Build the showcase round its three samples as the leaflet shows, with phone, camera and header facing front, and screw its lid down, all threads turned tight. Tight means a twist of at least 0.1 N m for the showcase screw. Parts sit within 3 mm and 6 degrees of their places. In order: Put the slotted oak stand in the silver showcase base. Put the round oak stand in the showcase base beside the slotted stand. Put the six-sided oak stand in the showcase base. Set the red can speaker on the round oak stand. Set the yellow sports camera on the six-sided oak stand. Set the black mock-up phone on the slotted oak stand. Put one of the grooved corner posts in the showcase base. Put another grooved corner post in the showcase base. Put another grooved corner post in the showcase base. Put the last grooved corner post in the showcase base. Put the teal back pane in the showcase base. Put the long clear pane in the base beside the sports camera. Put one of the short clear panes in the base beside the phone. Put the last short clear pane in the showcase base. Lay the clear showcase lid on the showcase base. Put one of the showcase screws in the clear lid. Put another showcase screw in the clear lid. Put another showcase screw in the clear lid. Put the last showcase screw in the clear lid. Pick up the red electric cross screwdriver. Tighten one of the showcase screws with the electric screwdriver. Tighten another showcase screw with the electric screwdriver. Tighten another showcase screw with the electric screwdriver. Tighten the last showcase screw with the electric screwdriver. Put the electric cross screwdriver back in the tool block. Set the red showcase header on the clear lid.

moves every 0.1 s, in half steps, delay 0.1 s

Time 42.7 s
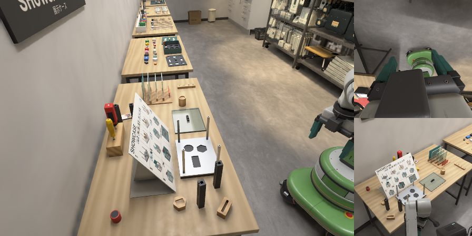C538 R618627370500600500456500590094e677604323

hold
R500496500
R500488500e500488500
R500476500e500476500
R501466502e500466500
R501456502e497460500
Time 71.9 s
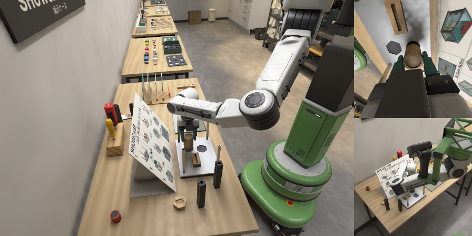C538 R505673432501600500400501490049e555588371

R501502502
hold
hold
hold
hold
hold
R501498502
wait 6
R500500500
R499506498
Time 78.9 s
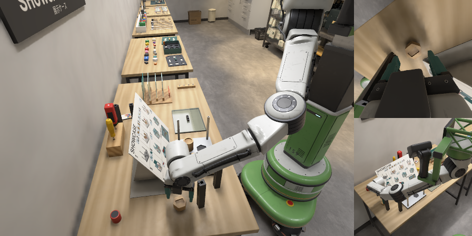C538 R494680358500600500402500518076e568585361

R497538500
R497538500
R500536500
R503528500
R500514500500500500500
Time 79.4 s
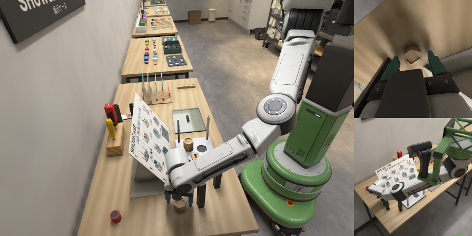C538 R493689358500600500402500518076e565589365

hold
hold
R501498502500500500460
R501500502500500500460
R500500500500500500460
hold
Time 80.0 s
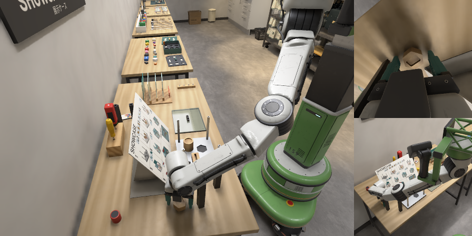C538 R493691358500600500402500518076e565591366

R500498500500500500460
R500498500500500500460
R500498500500500500460
R500500500500500500490
R501500502500500500490
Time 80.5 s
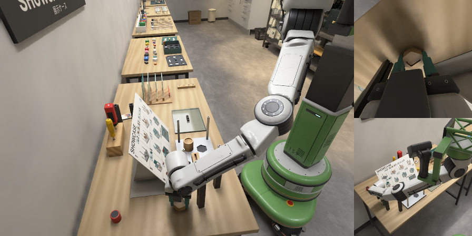C538 R493691358500600500402500518047e564591366

R501500502500500500490
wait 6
R499500498
hold
hold
hold
R500476500500504500500
R500448500500508500500
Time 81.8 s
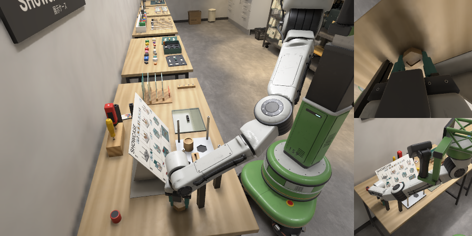C538 R493691358500600500402500518047e564591366

R500418500500518500500e517450463
R500400500500528500500e519438459
R501388502502534499500e519432461
R504388502502534499500e518434467
R504392509500536500500e519436471
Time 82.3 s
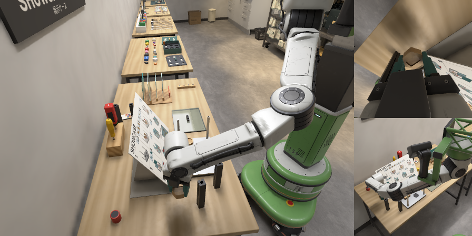C538 R493667358500600500408500539047e569578357

R507398520500538500500e515442477
R514412537502538499500e516448481
R522430554502538499500
R530452575500538500500
R536470590500538500500
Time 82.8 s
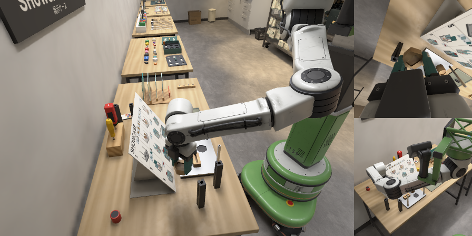C538 R497644367500600500427500568047e574563351

R539482598499536498500e502482496
R540488602500534497500e494486499
R542492605502534499500e485490503
R542494605502534499500
R541492604500534500500
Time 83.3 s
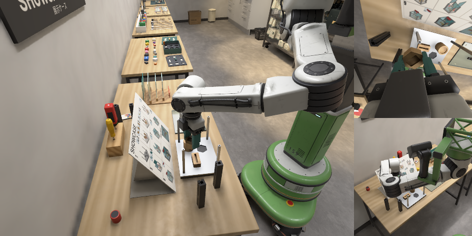C538 R508640394500600500453500588047e575559350

R539494605500536500500
R540498602502536499500
R539506598502536499500e452506522
R534522584500536500500
R528542569500538500500
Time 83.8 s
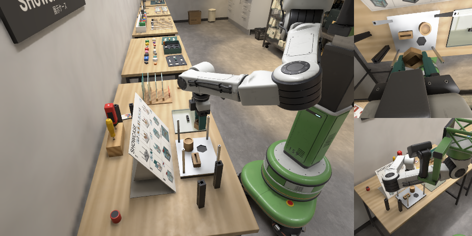C538 R518640421500600500485500599047e565560354

R519568550502538499500
R512584533502538499500e473542524
R507598517500536500500
R504606505500536500500
R501606502500534500500
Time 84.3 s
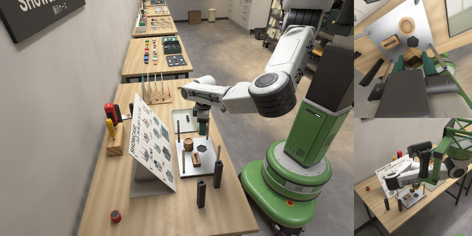C538 R522661430501600500519500598047e556570361

R498598501501530502500e490544524
R500574500501522502500
R502548499500516500500
R500524500
R500510500500504500500
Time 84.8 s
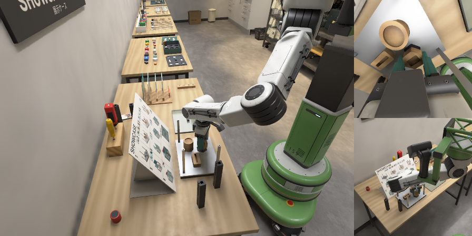C538 R522681430501600500540500592047e555580366

R499502498
hold
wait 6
R500502500
R500506500498500501500
R500510500
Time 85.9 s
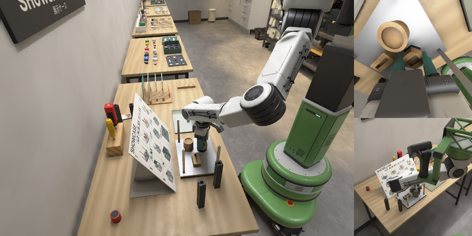C538 R522682430501600500541500591047e554581367

R500510500
R500510500
R500510500
R500512500
R501512502
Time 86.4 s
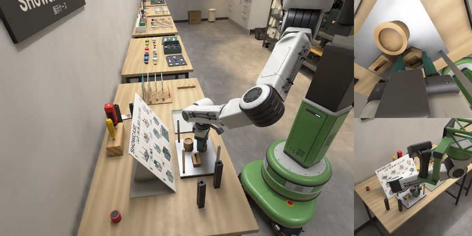C538 R522685430500600499541500591047e554583368

R501508502
hold
hold
R502502499500500500513
hold
hold
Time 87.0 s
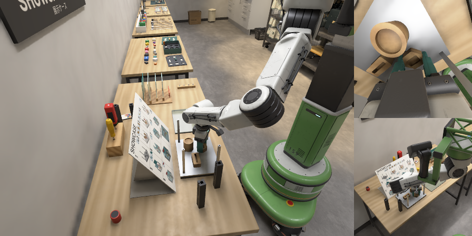C538 R522687430500600500541500591047e555584368

hold
hold
hold
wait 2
R500476500
R499456498500500500504e495470489
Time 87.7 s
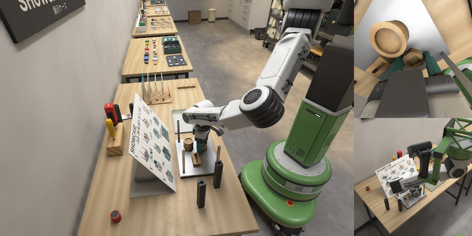C538 R522687430500600500541500591060e555584368

R494452492
R489458485
R491448487
R495432494500502500500
R497418490500504500500e500442480
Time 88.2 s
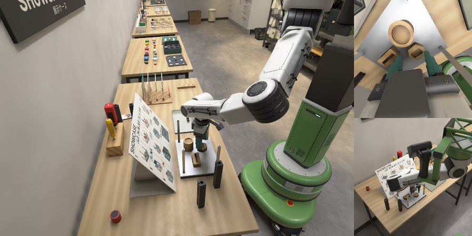C538 R521675428500600500541500591064e555576364

R497414475499506498500
R492432444499506498500
R490456418500504500500
R488474398500504500500
R486482392500506500500e561464465
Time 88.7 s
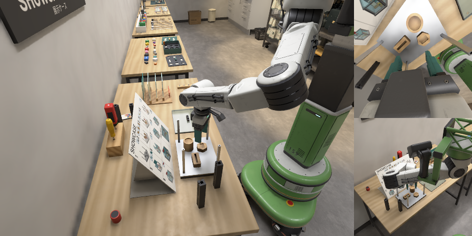C538 R519657417500600499545501589064e561561356

R485486390502506499500e565482470
R486486389500504500500e574506473
R486486389500504500500e576528479
R486486389500506500500
R486486389500506500500
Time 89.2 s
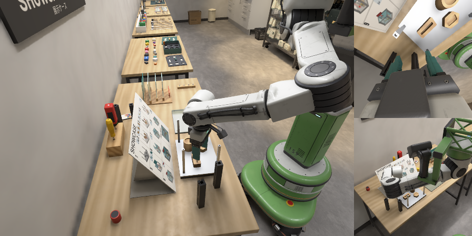C538 R515653388500600500549500587064e579559349

R485486390
R485486390498504501500
R485486390498506501500
R487486393500506500500e502494499
R486486402500504500500e493494500
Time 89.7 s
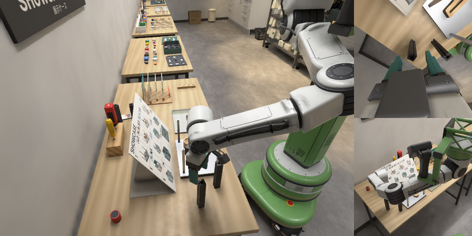C538 R511649358500600500553500585064e586559347

R488488422498504501500
R492492449
R498496474
hold
hold
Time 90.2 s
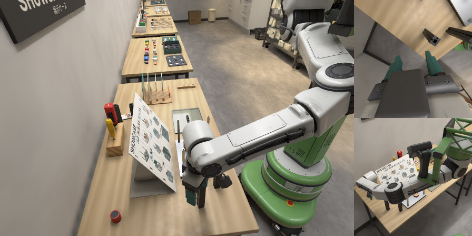C538 R508647340500600500555500583064e585559347

R500500500500500500500
hold
hold
hold
Re506512501
R498498501e507526503
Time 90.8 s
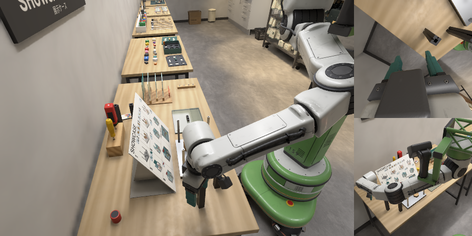C538 R508647340500600500555500583064e585559347

Re508530504
hold
hold
hold
hold
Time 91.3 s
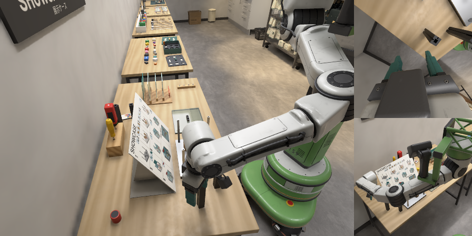C538 R508647340500600500555500583064e587564348

B503498500
B508496500
B512493500
R500500500 B516490500
B521488500
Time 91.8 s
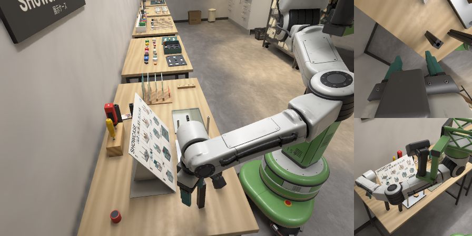C538 R504647340500600500555500583064e583564348

B525486500
B528483500
B530481500
B533480500
B535480500
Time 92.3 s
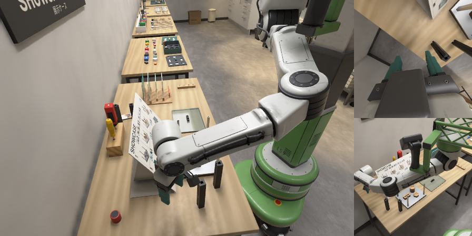C538 R486647342500600500555500583064e567564350

R500500500 B536479500
B537478500
B538478500
B537478499
B536479499
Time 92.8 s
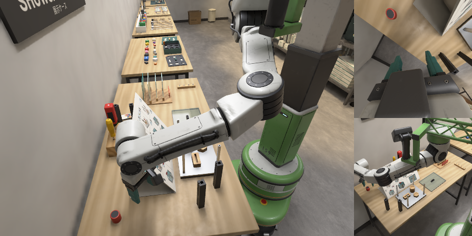C538 R463647344500600500555500583064e544564351

B534480500
B532481500
B529483500
B526485500
B523486500
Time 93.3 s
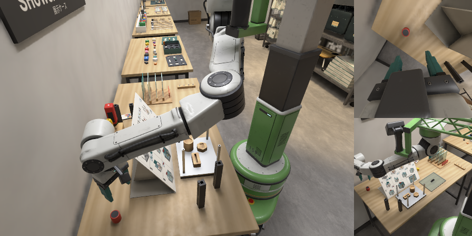C538 R443647345500600500555500583064e523564353

B519489500
B514492500
B509494500
B505496500
hold
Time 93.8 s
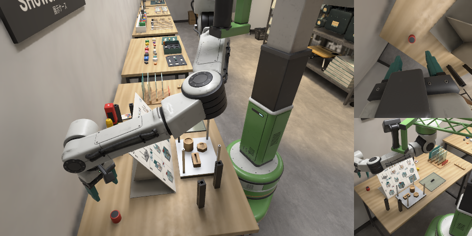C538 R433647346500600500555500583064e512564354

hold
hold
hold
R500522500
R500546500
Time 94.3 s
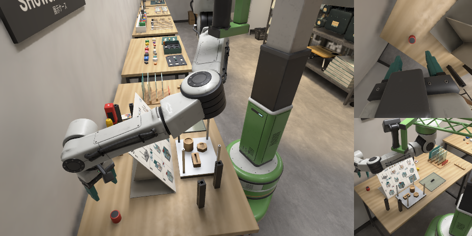C538 R433647346500600500555500583064e512564354

R499572498
R499588498
R499596498e478552521
R499588498e478546521
R499566498e483536517
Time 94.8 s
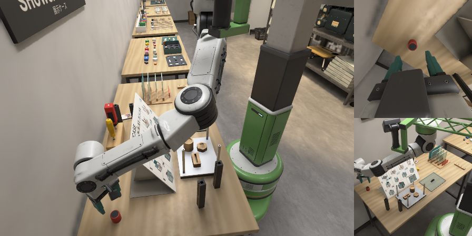C538 R433668346500600500555500583064e508575358

R500544500
R500522500
R500510500
hold
hold
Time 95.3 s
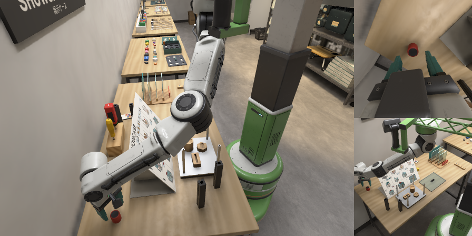C538 R433677346500600500556500583064e505582361

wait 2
R500516500
R500534500
R501544502
R501544502501500502500
R500538500
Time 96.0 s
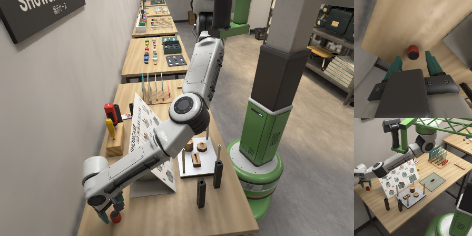C538 R433683346500600500555500583064e503585363

R500530500
R500516500
hold
hold
R500500500500500500460
R500500500500500500460
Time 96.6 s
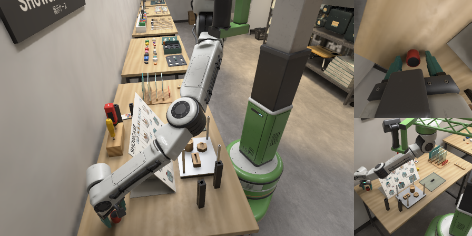C538 R433690345500600500555500583064e502590366

R498498501500500500460
R500498500
R500498500500500500460
R500500500500500500460
R500500500500500500460
R500500500500500500464
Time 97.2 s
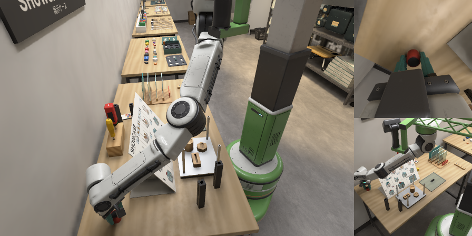C538 R432689345500600500555500583035e501590366

hold
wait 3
R503482500
R507464500e516472481
R519448496500498500500
R535438494500494500500
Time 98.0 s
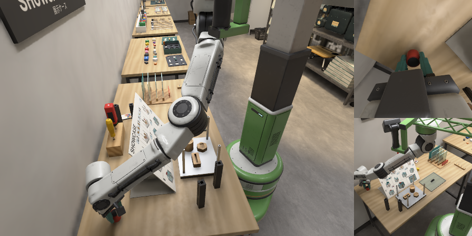C538 R433686345499600500555500583034e503587364

R549424492500492500500
R556414489500492500500
R559410489502492499500e572442470
R559410489502492499500e570436474
R559410489502492499500
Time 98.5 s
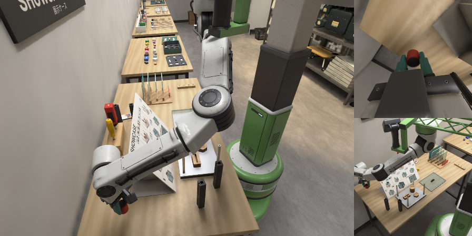C538 R445666343499600500550501587034e521574355

R559410489502490499500
R556412489500490500500
R552420490500492500500
R541438492502494499500e550486504
R528456494502496499500
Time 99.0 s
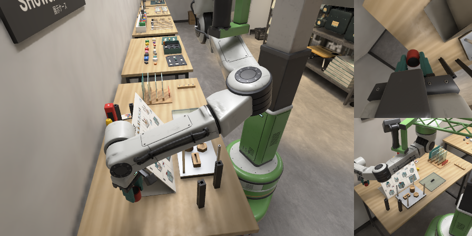C538 R460643340499600500543501590034e539560352

R514478499
hold
R500500500
hold
hold
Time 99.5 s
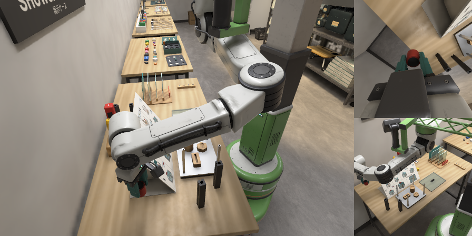C538 R464637339500600500541500591034e544559353

Re502518503
Re505534506
Re507544510
hold
hold
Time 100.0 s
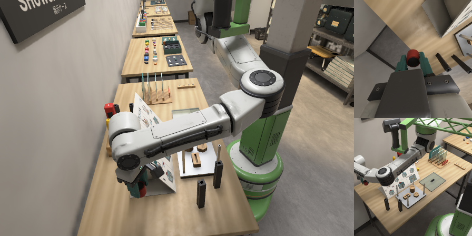C538 R464637339499600500541500591034e545565354

hold
hold
B498499500
B494495500
B488490500
B482484500
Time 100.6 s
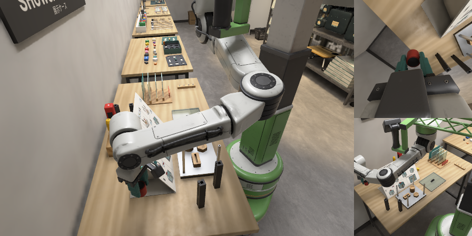C538 R465637340499600500541500591034e545566356

B477480500
B472476500
B467472500
B462468500
B459465500
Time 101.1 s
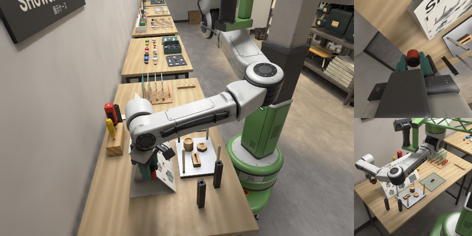C538 R472637357499600500541500591034e552566372

B457463500
B455462500
B454461500
B454460500
B454461500
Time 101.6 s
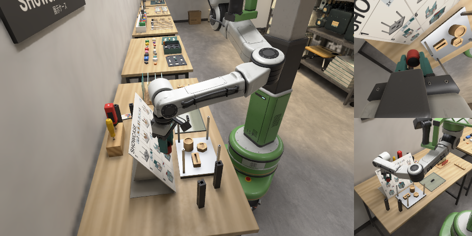C538 R484637386499600500541500591034e565566401

B456462499
B458464499
B461467500
B464470500
B469474500
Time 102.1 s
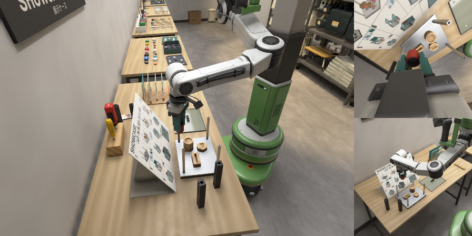C538 R496637415499600500541500591034e577566429

B474478500
B479482500
B485487500
B491492500
hold
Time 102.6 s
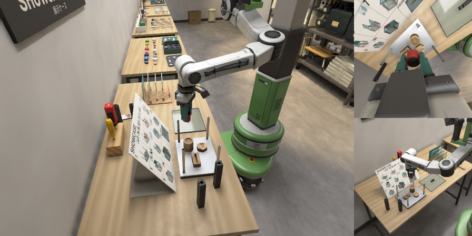C538 R503637431499600500541500591034e584566445

hold
hold
hold
R500502500
R502520499
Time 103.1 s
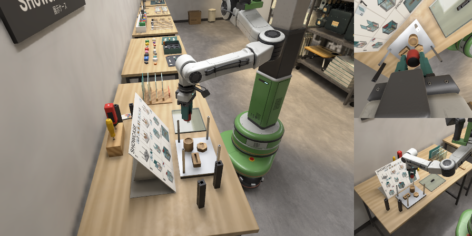C538 R504637432499600500541500591034e585566446

R503544500
R506570501
R504588499
R504594499e489546513
R503588500e489540513
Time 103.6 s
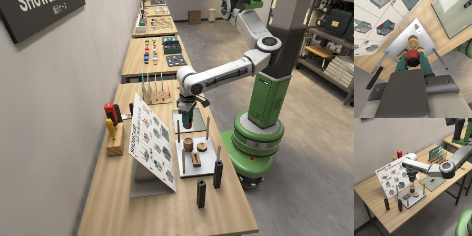C538 R505651431500600501541500591034e584574449

R503564500
R502542499
R502522499500498500500
R500510500
hold
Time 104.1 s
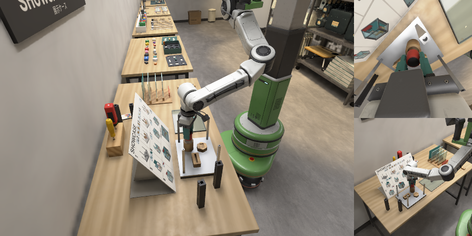C538 R505667431500600500541500591034e581582451

hold
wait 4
R501502502
R501506502
R501510502499502498500
R500510500
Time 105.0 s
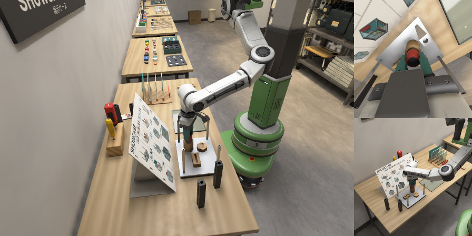C538 R505668431500600500541500591034e581583451

R500510500
R500510500
R500510500
R498510501
R498510501
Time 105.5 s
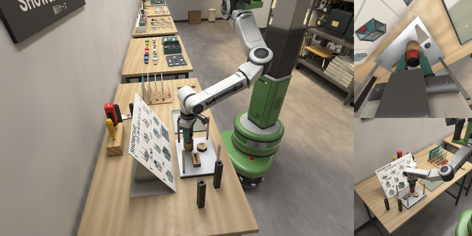C538 R505671431500600500541500591034e580584452

hold
R500500500
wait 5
R501500502500500500513
hold
hold
R500500500
hold
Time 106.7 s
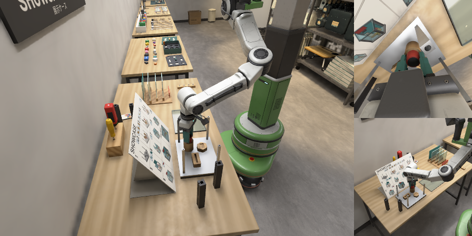C538 R505672432500600500541500591038e580585452

hold
hold
hold
R502476499
R502448499
R502422499498502497500
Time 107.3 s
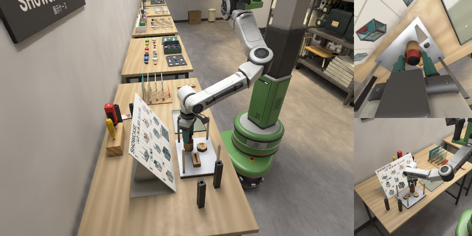C538 R505669431500600500541500591047e580584452

R500408503496506495512
R493404510497508492500e496438478
R484412522497508492500
R461434541496508491500
R442458559496508491500
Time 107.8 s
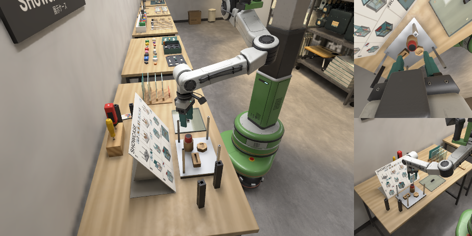C538 R503646435505600497546501589059e581571447

R433476571494508492500
R431482575495508494500e416488497
R428482577495508494500e407486501
R428482577494508492500
R426482576495510494500
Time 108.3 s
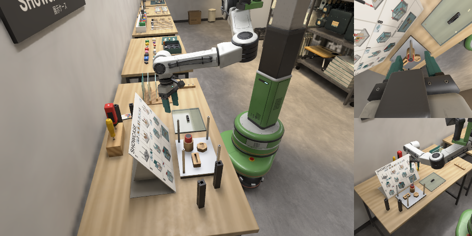C538 R485640454512599491553501585059e560566445

R426484576497510492500
R428484577497508492500e398490527
R428484577495508494500
R428486574494508492500
R429494576494508492500
